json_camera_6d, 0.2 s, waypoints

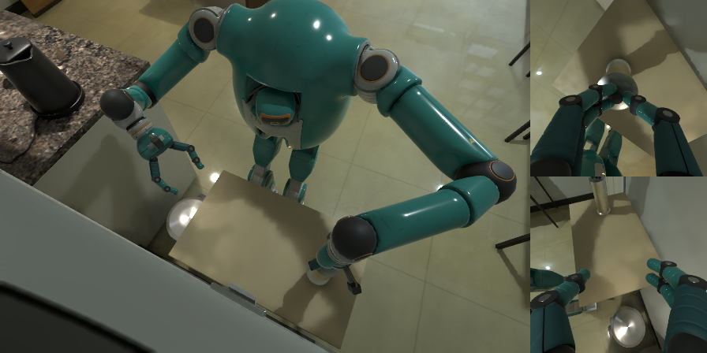R -215 1 713, 57 73 38, -64 68 -34, 79, tips 0 -49 145, 12 47 147, -12 47 146. L 156 214 654, 2 47 88, -96 25 -11, 8, tips 0 13 145, 12 -11 146, -12 -13 146. Base. Camera 835, -2 -47 -88
{"right": {"position": [-0.215, 0.001, 0.713], "rotation": [0.509, 0.049, -0.859, -0.644, 0.683, -0.343], "gripper": 0.079, "thumb": [0.000, -0.049, 0.145], "index": [0.012, 0.047, 0.147], "middle": [-0.012, 0.047, 0.146]}, "left": {"position": [0.156, 0.214, 0.654], "rotation": [0.271, 0.847, -0.458, -0.962, 0.250, -0.106], "gripper": 0.008, "thumb": [0.000, 0.013, 0.145], "index": [0.012, -0.011, 0.146], "middle": [-0.012, -0.013, 0.146]}, "base": [0.000, 0.000, 0.000]}

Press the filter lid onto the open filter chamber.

{"right": {"position": [-0.215, 0.001, 0.713], "rotation": [0.509, 0.049, -0.859, -0.644, 0.683, -0.343], "gripper": 0.080, "thumb": [0.000, -0.049, 0.145], "index": [0.012, 0.047, 0.147], "middle": [-0.012, 0.048, 0.146]}, "left": {"position": [0.156, 0.214, 0.654], "rotation": [0.271, 0.847, -0.457, -0.962, 0.251, -0.105], "gripper": 0.012, "thumb": [0.000, 0.016, 0.145], "index": [0.012, -0.014, 0.146], "middle": [-0.012, -0.015, 0.147]}, "base": [0.000, 0.000, 0.000]}
